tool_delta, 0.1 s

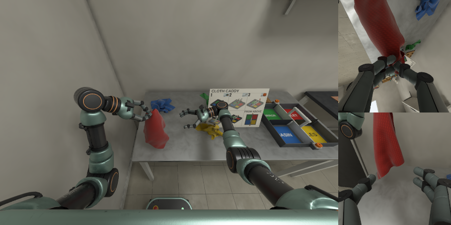R 93 556 422, -95 26 -17, -17 0 98, 74, tips 0 -46 145, 12 45 147, -12 45 147. L -100 398 345, 62 70 37, -8 -40 91, 0, tips 0 6 145, 12 -6 148, -12 -6 146. Base. Head 0 49. Camera 1550, 0 75 66, 100 0 0

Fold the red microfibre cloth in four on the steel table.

R502501501501499500501t500500500i500500500m500500500 L499498499500500501500t500479488i500521489m500515493 B500500500
